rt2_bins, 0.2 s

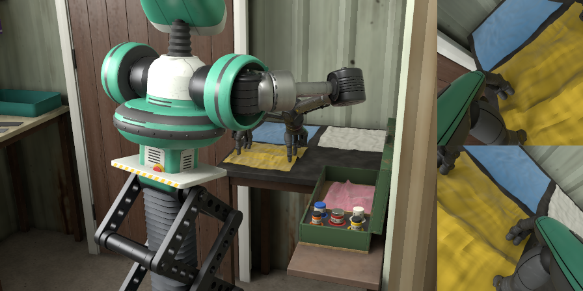R 526 -64 800, -3 -1 -100, 90 43 -3, 60, tips 15 10 124, 24 84 125, 6 84 125, -10 40 66, -21 39 60. L 481 120 800, -3 -1 -100, -97 -24 3, 60, tips 15 -10 125, 23 -85 126, 6 -84 125, -9 -41 66, -21 -39 60. Base. Camera -979 -1004 1487, 72 61 -34, 64 -77 -3

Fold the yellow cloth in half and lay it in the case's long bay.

0 128 128 127 128 128 128 96 128 128 128 128 128 128 128 128 128 128 128 128 128 128 128 128 128 128 128 128 128 95 128 128 128 128 128 128 128 128 128 128 128 128 128 128 128 128 128 128
